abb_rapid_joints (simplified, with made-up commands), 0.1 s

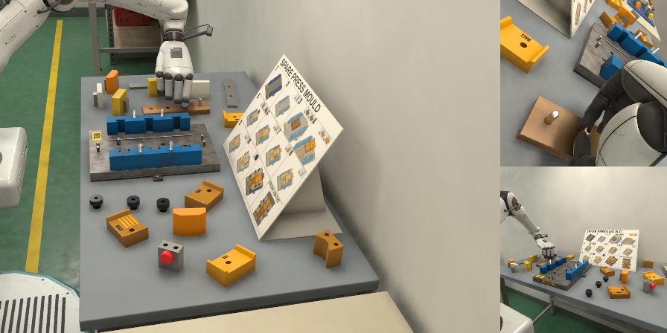R joints -35 50 63 -68 116 96, 632 251 19, -1 -5 -100, -8 -100 5, 0, tips 24 51 155, 26 79 157, 9 62 105, -14 57 93, -30 56 84. Torso joints 468. Base. Camera 409 -1281 750, 24 82 -52, 97 -25 6
MoveAbsJ [-35.2,49.7,63.3,-68.3,116.2,95.7], v10, fine, tool0;
g_MoveTo 0.0;
Set_thumb [24.0,50.9,154.6];
Set_index [25.9,78.9,157.1];
Set_middle [8.9,61.7,105.1];
Set_ring [-13.8,56.9,93.4];
Set_little [-30.4,55.6,84.5];
Set_torso [468.4];
Set_base [0.0,0.0,0.0];

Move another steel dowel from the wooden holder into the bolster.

MoveAbsJ [-35.3,49.5,63.2,-68.5,116.6,95.4], v10, fine, tool0;
Set_thumb [24.9,57.3,151.9];
Set_index [26.8,73.0,153.5];
Set_middle [8.9,61.2,99.8];
Set_ring [-13.8,57.0,89.1];
Set_little [-29.3,56.1,80.7];
Set_base [0.1,0.1,0.0];
